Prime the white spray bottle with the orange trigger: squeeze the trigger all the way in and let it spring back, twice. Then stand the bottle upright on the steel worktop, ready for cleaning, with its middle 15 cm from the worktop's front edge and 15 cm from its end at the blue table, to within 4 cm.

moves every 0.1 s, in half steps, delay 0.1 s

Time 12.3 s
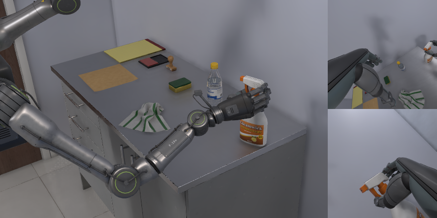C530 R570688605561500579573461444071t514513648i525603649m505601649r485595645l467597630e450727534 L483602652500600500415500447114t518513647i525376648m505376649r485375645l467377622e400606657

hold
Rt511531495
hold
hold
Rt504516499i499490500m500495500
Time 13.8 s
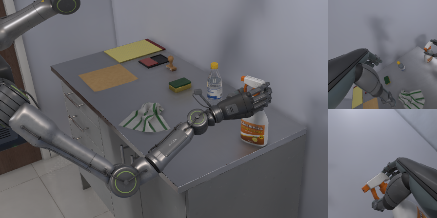C530 R569687606561500579573462443092t517502648i525613649m505610649r485608645l467610628e450727534 L482602652500600500415500447114t518513647i525376648m505376649r485375645l467377622e400606657

Rt501500500i500497500m500498500
Ri500496500m500498500
Ri500497500
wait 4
R496498500
hold
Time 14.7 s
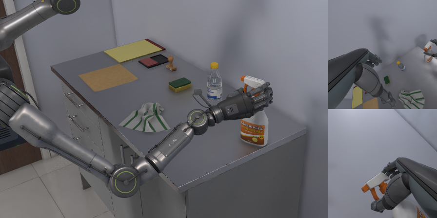C530 R569687606561500579573462443094t518500648i525612649m505612649r485612645l467614627e450727534 L483602652500600500415500447114t518513647i525376648m505376649r485375645l467377622e400606657

hold
hold
Rt500504500i500497500m500498500r500498500l500499501
R498496501t500507500i500494500m500495500r500495500l500496502
Rt500510500i500491500m500492500r500492500l501493502
Rt500506500i500497500m500490500r500490500l500491502
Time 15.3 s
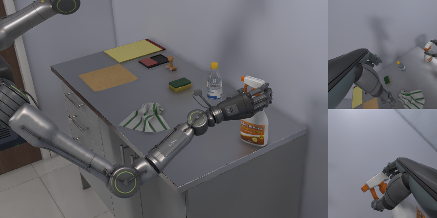C530 R569688605561500579573462443088t518503648i525609649m505610649r485610645l467611628e450727534 L483602652500600500415500447114t518513647i525376648m505376649r485375645l467377622e400606657

Rt500501500i500500501m500489500r500489500l500493501
Rt500508501i500495501m500499500r500497500l500497500
Rt500522500i500488500m500498499
Rt501534498i500483500m500494499r500502500l500501500
Rt502535496i499482499m500492499
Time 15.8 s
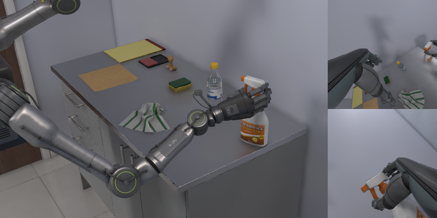C530 R570688605561500579573462443080t517508648i525606649m505605649r485600645l467602630e450727534 L483602652500600500415500447114t518513647i525376648m505376649r485375645l467377622e400606657

Ri499479499m500489499r500499500l500499500
Rt507527496i499476498m500486498r500496500l500496500
Rt508527496r500495500l500496500
hold
Rt509529495
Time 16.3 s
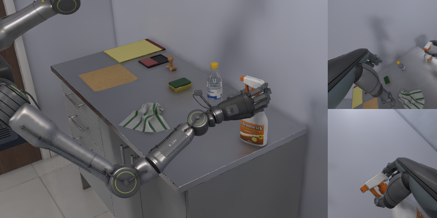C530 R570688605561500579573462443071t514514648i526603649m505602649r485596645l467599630e450727534 L483602652500600500415500447114t518513647i525376648m505376649r485375645l467377622e400606657

hold
Rt505515499i499489500m500495500
Rt499500500i500501500m500501500
Rr500501500l500501500
Rt499502500r500502500
Rt498505500i500499500m500499500l500502500
Rt498505500i500499500m500499500r500502500l500502500
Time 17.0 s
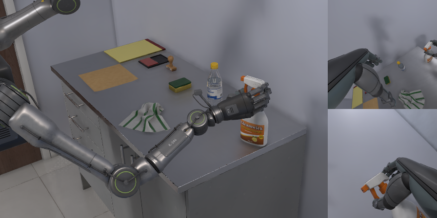C530 R569688606561500579573463443082t516506648i525607649m505605649r485596645l467599630e450727534 L482602652500600500415500447114t518513647i525376648m505376649r485375645l467377622e400606657

Rt498502500i500503500m500503500r500505500l500505500
Rt499497500i500507500m501507500r500512500l500511498
Rt499493500i500510500m501511500r500515500l500512497
Rt500489500i500508500m500511500r500513500l500510496
Rt501492500m500505500
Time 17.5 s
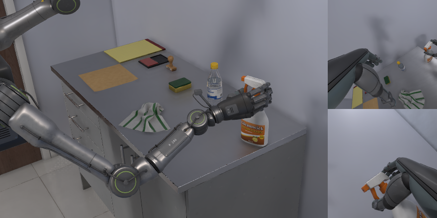C530 R570688606561500579573463443094t516502648i525615649m505613649r485609645l467611628e450727534 L483602652500600500415500447114t518513647i525376648m505376649r485375645l467377622e400606657

Rt502498500i500499500m500499500
R494498500501500502500i500497500
R496504501505500507500
R498514501509500512500
R498522501513500517500
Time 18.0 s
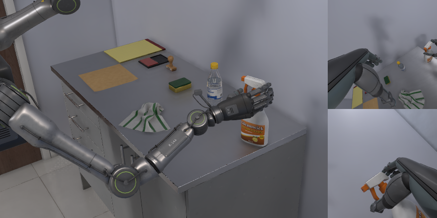C530 R570688605561500579574464443102t518496648i525616649m505616649r485616645l468613627e450727534 L483602652500600500415500447114t518513647i525376648m505376649r485375645l467377622e400606657

R497526499515500518500
R497526499516500520500
R499524498513500519500
R498522501513500517500
R498518501509500512500
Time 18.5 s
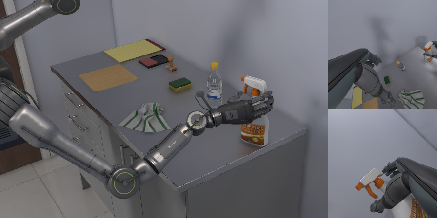C530 R570693605561500579577478440102t518496648i525616649m505616649r485616645l468613627e449728535 L483602652500600500415500447114t518513647i525376648m505376649r485375645l467377622e400606657

R498512501508500510500
R497506499
hold
hold
hold
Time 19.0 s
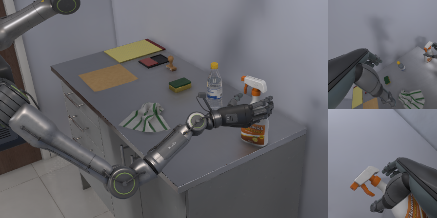C530 R570697605561500579579489439102t518496648i525616649m505616649r485616645l468613627e449729535 L483602652500600500415500447114t518513647i525376648m505376649r485375645l467377622e400606657

Rt500502500i500497500m500498500r500499500l500497501
Rt500506500i500494500m500495500r500495500l500494502
Rt500508500i500491500m500492500r500492500l499492502
Rt500510500i500490500m500490500r500490500l499493500
Rt500510500i500489500m500490500r500490500l499493499
Rt500511500i500489500m500489500r500490500
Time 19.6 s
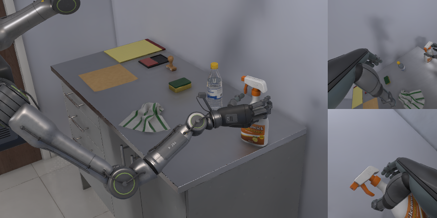C530 R570697605561500579579488439088t518503648i525608649m505609649r485609645l468601631e449729535 L483602652500600500415500447114t518513647i525376648m505376649r485375645l467377622e400606657

Rt500511500i500490500m500489500r500489500l500494499
Rt500510500i500490500m500489500r500489500l500493500
Rt500510500i500490500m500490500r500489500l500491500
Rt500510500i500489500m499490500r500490500l500490500
Rt500510500i500489500m499489500r500490500l500489500
